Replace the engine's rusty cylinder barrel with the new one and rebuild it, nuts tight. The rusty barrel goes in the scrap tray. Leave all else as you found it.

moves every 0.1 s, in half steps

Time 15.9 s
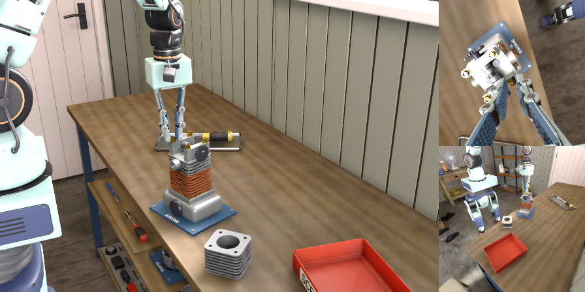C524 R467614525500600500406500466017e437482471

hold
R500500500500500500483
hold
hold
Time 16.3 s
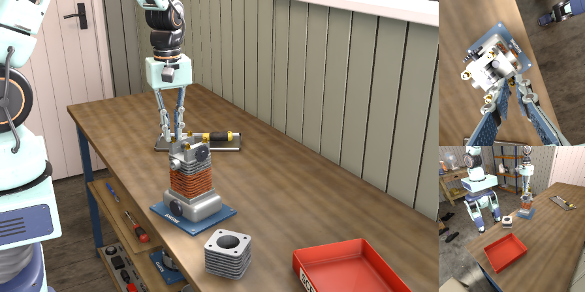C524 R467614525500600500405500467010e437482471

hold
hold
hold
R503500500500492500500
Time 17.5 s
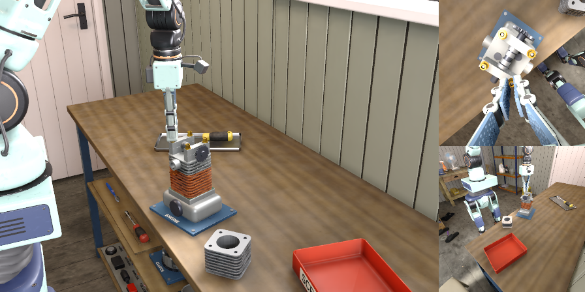C524 R467614525500600500510500400009e446484465

R503498500501392499500
R503498500501392499500
R501498501503392500500e534514477
R501498501501392501500
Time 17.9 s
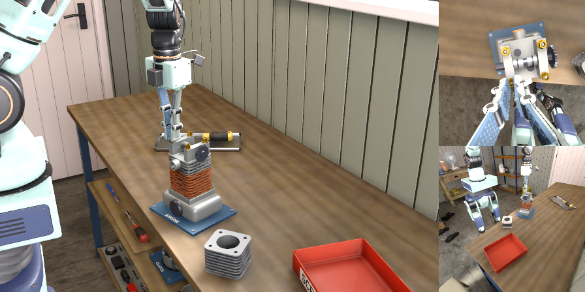C524 R467614525500600500579500438009e453487460

R501498501500392500500
R501498501501392499500
R501498501503394500500e538522475
R501498501501392501500
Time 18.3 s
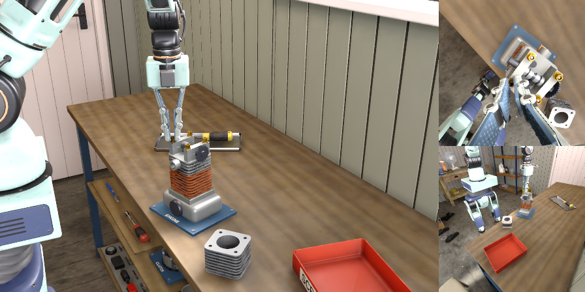C524 R467614525500600499599500514009e460491456

R501498501501392501500
R501498501501394499500
R501498501501394499500e535530475
R501498501503392500500
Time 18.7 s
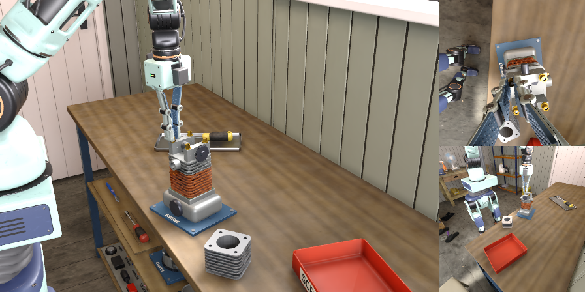C524 R467614525501600499559500581009e467497452

R501498501501392501500
R501498501501394501500
R501498501503394500500
R500498500503394500500e532536481
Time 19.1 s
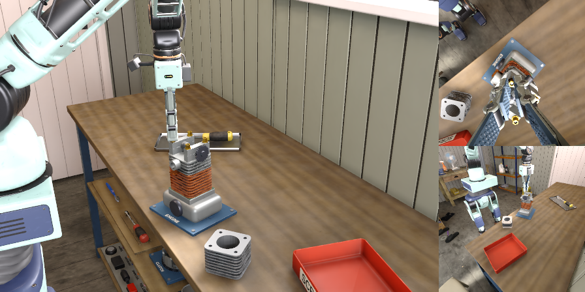C524 R467614525500600500482500598009e474504447

R500498500501394499500
R501498501501400499510
R501498501500438500508
R500498500501478501500
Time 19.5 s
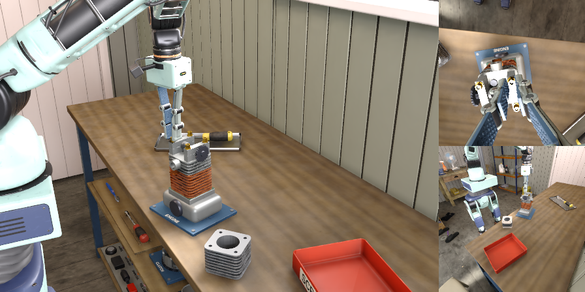C524 R468614525500600500425500566019e479510445

hold
hold
hold
hold
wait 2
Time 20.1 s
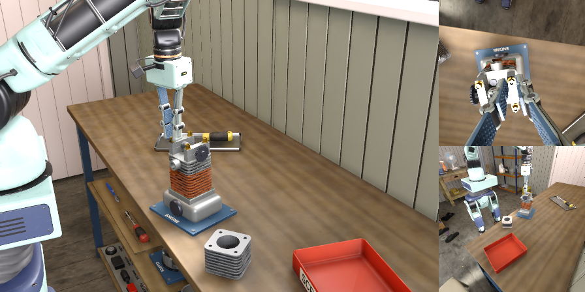C524 R468614525500600501424500565017e480510445

R500500500499546499500e492490506
R500502500497590500500
R499500499499606501500
R500500500500606500500
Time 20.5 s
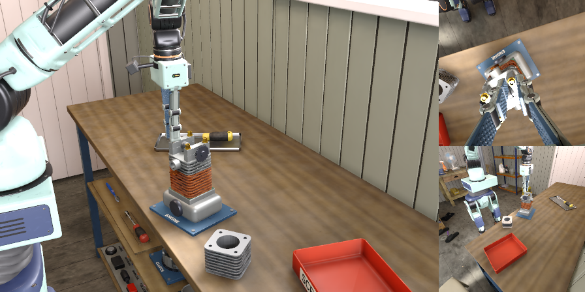C524 R468614525500600500467500595017e476506447

R500500500500606500500e471464516
R499500501500608500500
R500500500500606500500
R500500500500606500500e469472517
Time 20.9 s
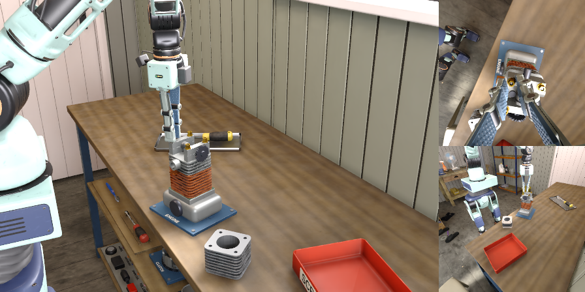C524 R467614525500600500546500589017e469498451

R500498500499606501500
R500500500499608501500
R500500500500608500500
R500500500500608500500
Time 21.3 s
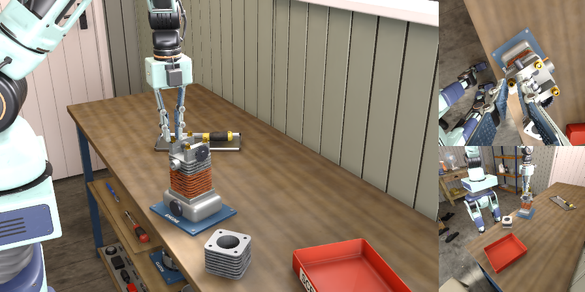C524 R467614525500600500596500528017e461492455

R500500500500606500500e471482519
R501500501499606501500
R500500500499606501500
R500498500500608500500
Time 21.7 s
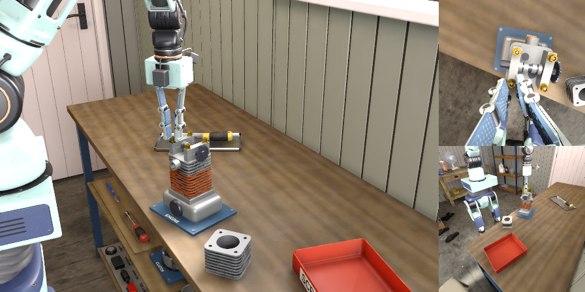C524 R468614525499600500587500450017e454488459

R499500499499606499500
R499500499499606501500
R501500501500606500500e478492514
R503500500500606500500
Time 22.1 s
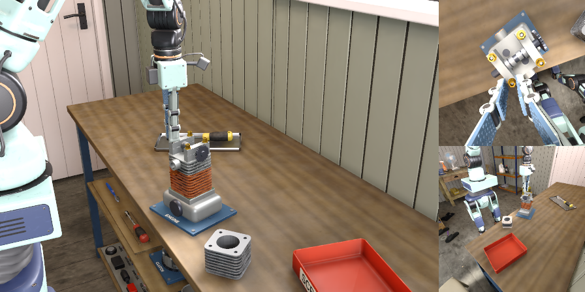C524 R468614525500600500524500403017e448485463

R500500500500606500500
R500500500500606500500
R499500499499606501500
R500500500499606501500
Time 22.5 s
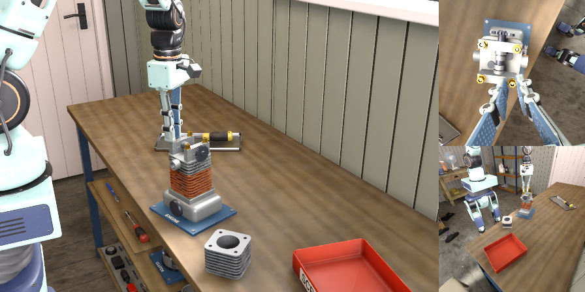C524 R468614525499600500447500415017e442483467

R500500500499606499500
R500500500499598499500e479496513
R500500500500562500500
R503500500500524500500
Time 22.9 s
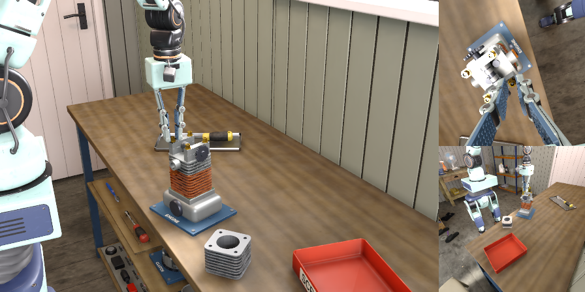C524 R468614525500600500406500466017e438482470

R500500500
R499500501500500500483
R500500500500498500500
hold
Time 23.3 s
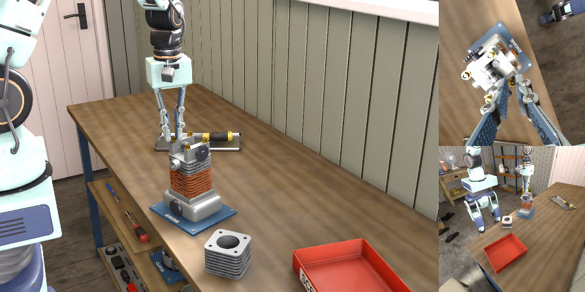C524 R467614525500600500405500467011e438482470

hold
hold
hold
R503500500500492500500
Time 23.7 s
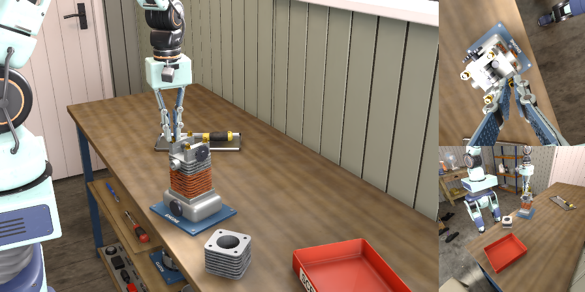C524 R467614525500600500406500467009e438482470

R501500501500456500500
R501500501501416499500
R501498501501396499500
R503498500501392499500
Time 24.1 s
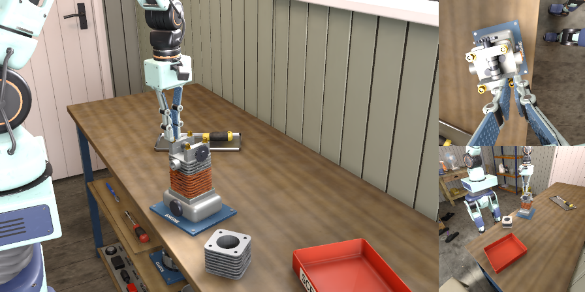C524 R467614525500600500435500424009e440483468

R503498500500392500500e531506480
R501498501500394500500
R501498501501394501500
R501498501501394501500
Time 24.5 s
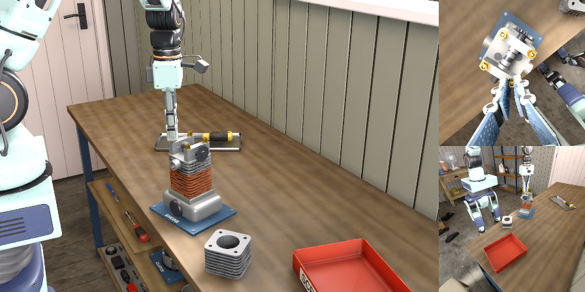C524 R467614525500600500510500400009e446484464

R500498500501392501500
R500498500501392499500
R500498500501394499500e532514475
R500498500501394501500
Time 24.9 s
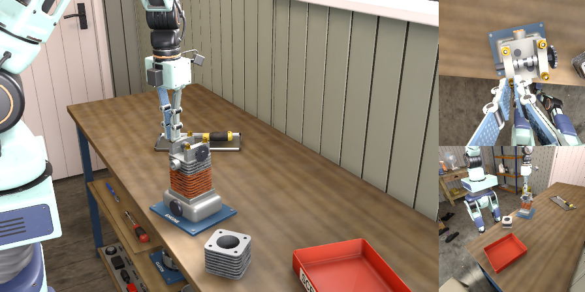C524 R467614525501600500579499438009e453487460

R503498500501394501500
R500498500500394500500
R500498500500394500500
R501498499500394500500
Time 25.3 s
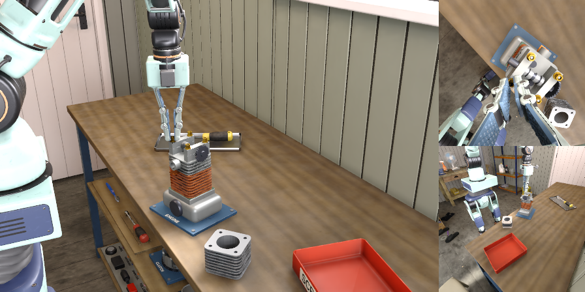C524 R467614525500600499599500514009e460491456

R501498499503392500500e538526475
R501498499503392500500
R503498500500394500500
R501498501500394500500e536534480
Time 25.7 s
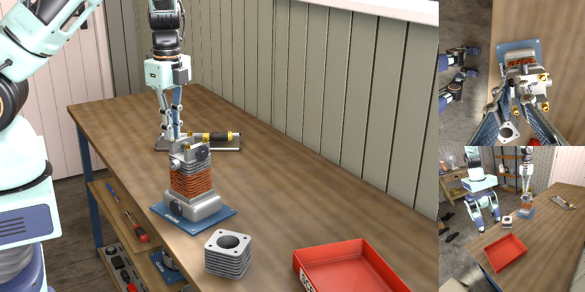C524 R467614525500600500559500581009e467497452

R503498500501392499500
R503498500503394500500
R503498500500394500500e534536480
R503496500501392499500
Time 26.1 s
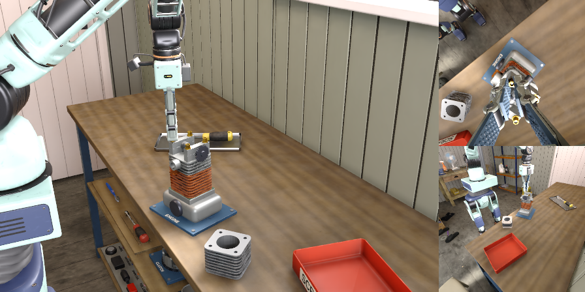C524 R467614525500600500482500598009e475504447

R503496500501392499500
R503496500501400499510
R501498501500438500508
R499500499e508514494
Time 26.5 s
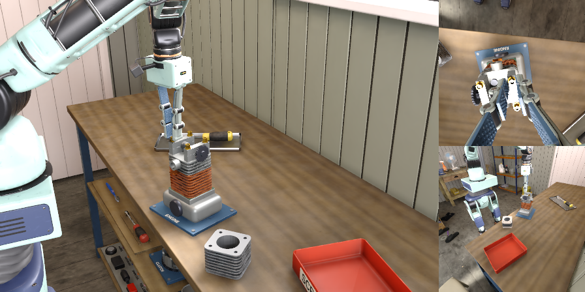C524 R468613525500600500425500566019e479510445

Re504508496
hold
hold
hold
hold
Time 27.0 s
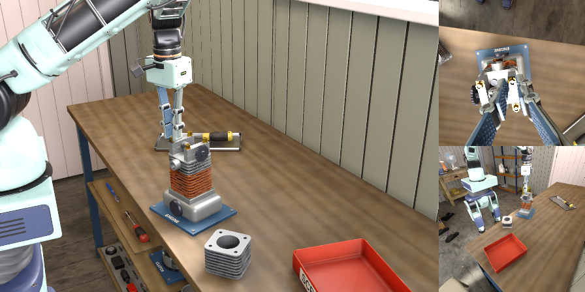C524 R468614525500600500425500566017e480511445

R500500500500544500500
R500500500500590500500
R500500500500606500500
R500500500500606500500e475466515
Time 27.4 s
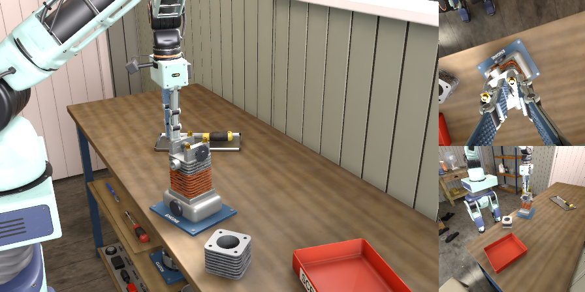C524 R468614525500600500468500595017e475505447

R500500500499606501500
R500500500499606501500
R499500501500606500500
R500500500500606500500e466470517
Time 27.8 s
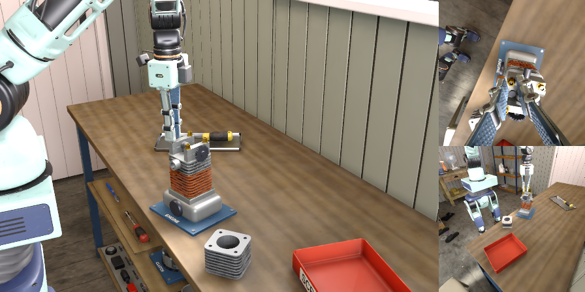C524 R468614525500600500546500589017e469498451

R500500500500606500500
R500500500500608500500
R500498500499608501500e468476519
R500498500499606501500
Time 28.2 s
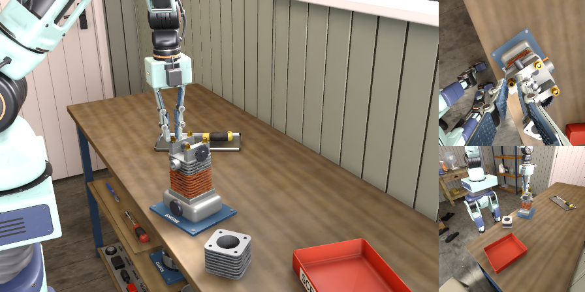C524 R467614525500600500596500528017e461492455

R501500499500606500500
R500500500500606500500
R499500501499606501500e473486519
R500500500499608501500
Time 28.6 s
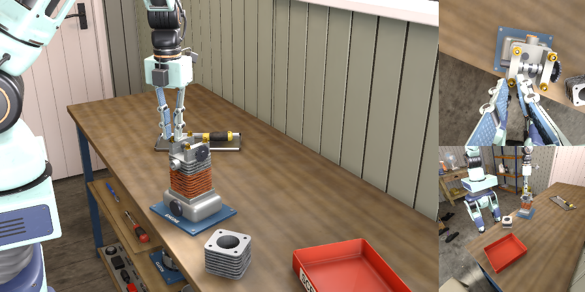C524 R467614525500600500587500451017e454488459

R500500500500608500500
R499500499499606499500
R500500500499606499500
R501500501500606500500e479492516
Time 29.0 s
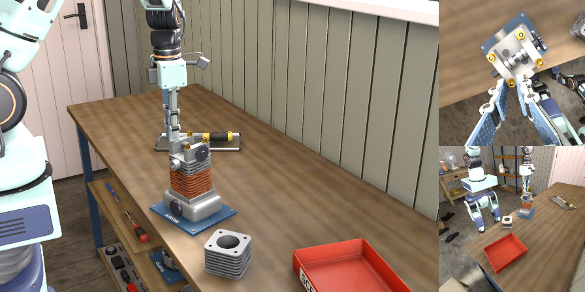C524 R468614525500600500524500403017e447485464

R500500500500606500500
R501500499499606501500
R500500500500606500500
R500500500500606500500
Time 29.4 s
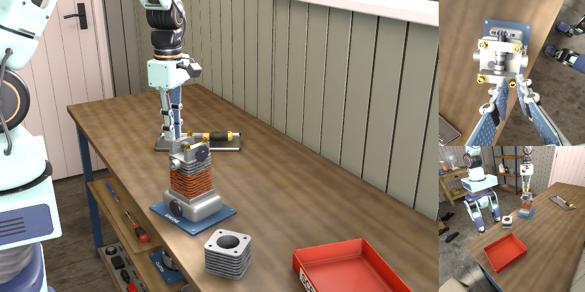C524 R468614525500600500447500415017e442483467

R499500499500606500500
R500500500500598500500
R500500500500562500500
hold
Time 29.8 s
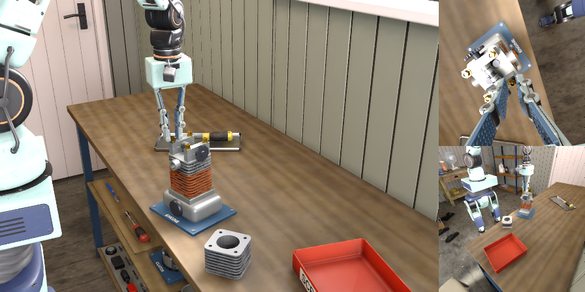C524 R467614525500600501406500466017e437482470

hold
R500500500500500500483
hold
hold
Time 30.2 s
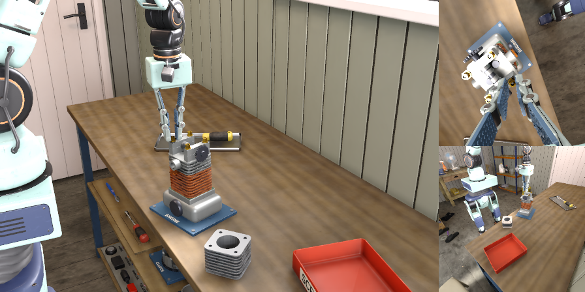C524 R467614525500600501405500468011e437482470

hold
hold
hold
R501500501499492499500
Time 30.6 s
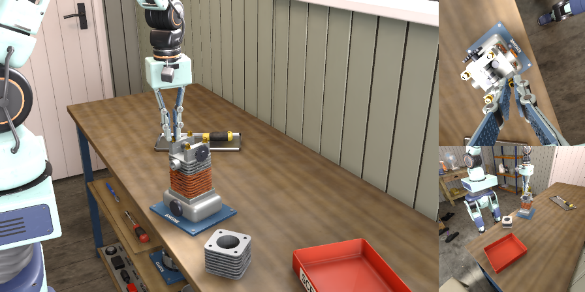C524 R467614525500600501405500468009e437482470

R501500501499456499500e515504490
R501500501500418500500
R501500501501400501500
R501500501501396501500
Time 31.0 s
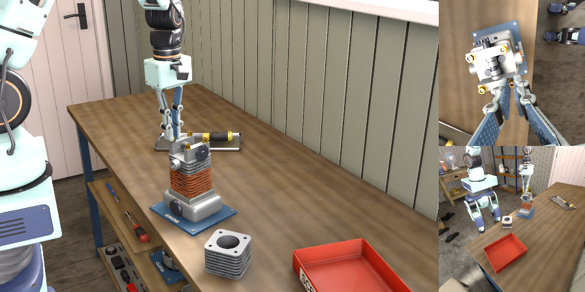C524 R467614525500600500433500426009e441483468

R501500501501394501500
R501500501503394500500
R500498500501394499500
R500498500500396500500
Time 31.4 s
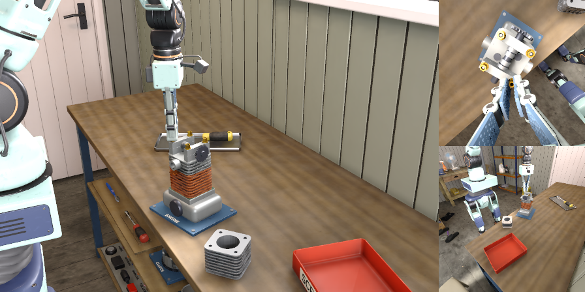C524 R467614525500600500506500400009e446484464

R500498500500396500500e534512480
R500498500501396501500
R500498500501396501500
R500498500500396500500
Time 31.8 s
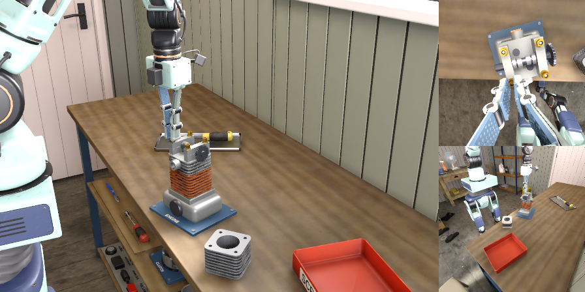C524 R467614525500600500575500434009e453487460

R500498500500396500500
R501498499501396501500
R501498499501396501500e535522475
R501498499501396499500
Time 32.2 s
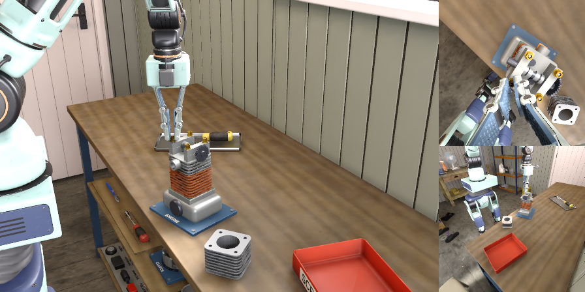C524 R467614525500600499600500507009e459491456

R501498499501398499500
R501498499500396500500e538526475
R503498500500396500500
R503498500501396501500
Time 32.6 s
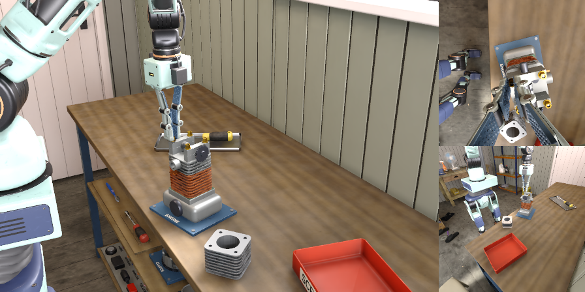C524 R467614525500600499566500575009e467496452

R503498500503396500500
R503498500501396499500e532532478
R503498500501396499500
R503498500500404500510
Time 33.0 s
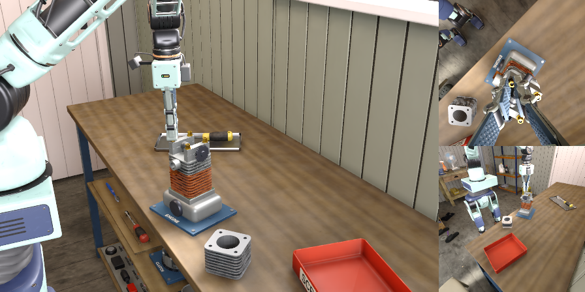C524 R467614525500600500494500600009e474503447

R503498500500440500508
hold
hold
R497500500500500500500
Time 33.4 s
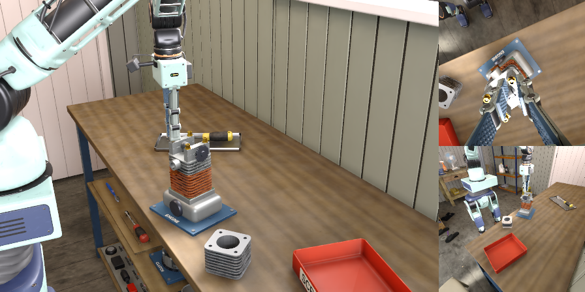C524 R468613525500600500468500595017e476506446

hold
hold
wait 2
R500502500500546500500
R500502500500594500500e478472512
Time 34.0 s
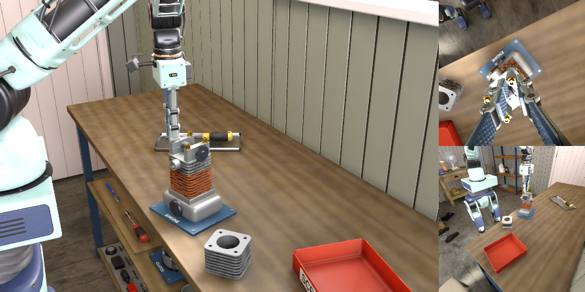C524 R468614525500600500480500598017e475504447

R499500501500612500500
R499500499500612500500
R500498500499610501500
R500498500499610501500e468472519
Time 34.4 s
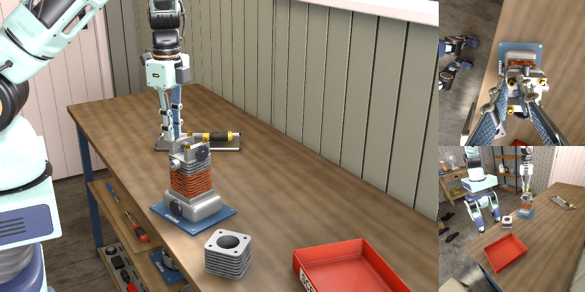C524 R467613525500600500559500580017e467496451

R500500500500612500500
R500500500500612500500
R500500500500610500500
R500500500499610501500e469480520
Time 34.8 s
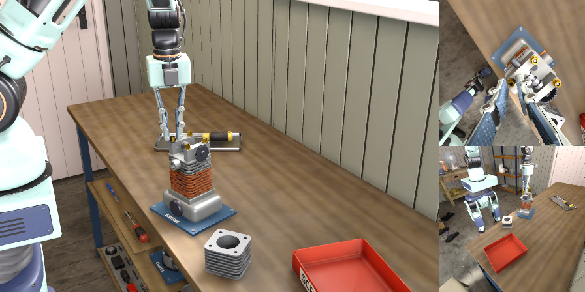C524 R468613525500600500600500510017e459490456

R500500500499612501500
R501500501500612500500
R500500500499610499500e468484519
R499500499500610500500
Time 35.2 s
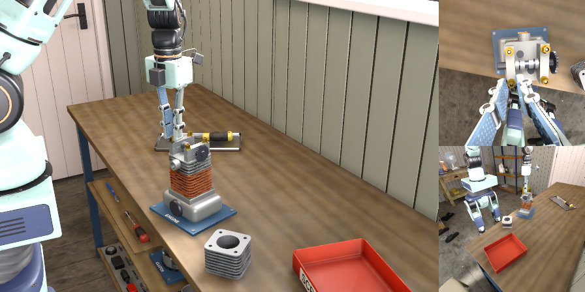C524 R468613525500600500573500432017e452487460

R500500500499610501500
R500498500499610501500
R500500500500610500500
R500500500500610500500
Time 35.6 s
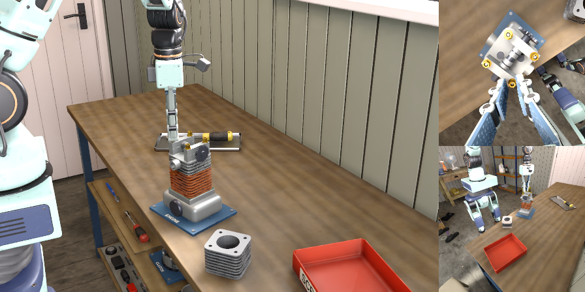C524 R468613525499600500499500400017e445484464

R500500500499610499500e476494516
R500500500499602499500
R500500500500566500500
R500500500
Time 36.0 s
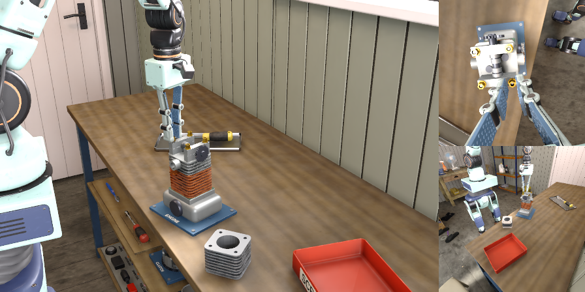C524 R467613525500600500435500424017e441483467

hold
R500500500500500500483
hold
hold
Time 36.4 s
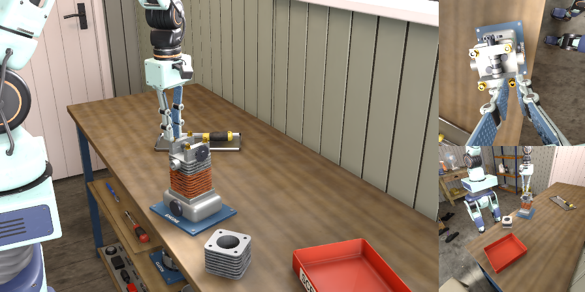C524 R468613525500600500434500425012e441483467

hold
hold
hold
R501500501500492500500
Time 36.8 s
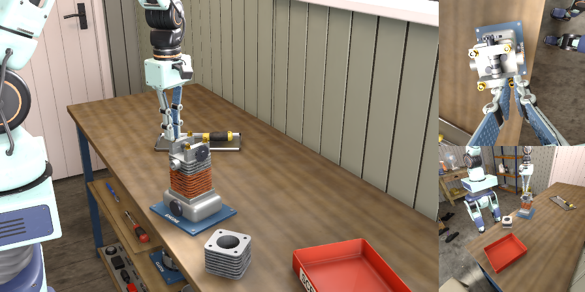C524 R467613525500600500434500425009e441483467

R501500501500454500500
R501500501500416500500
R501500501500398500500
R500500500500394500500
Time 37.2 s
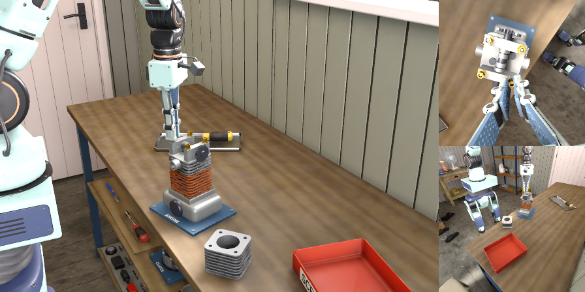C524 R467613525500600500480500402009e444484465

R500500500500392500500e532508478
R500498500500392500500
R500498500501394501500
R500498500501396501500
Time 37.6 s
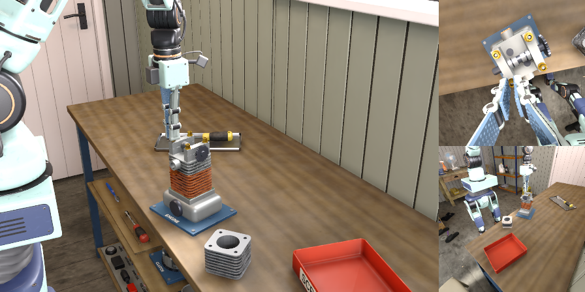C524 R467613525500600499557500418009e451486461

R500498500503394500500
R500498500501394499500
R500498500500394500500e536520477
R501498499500394500500
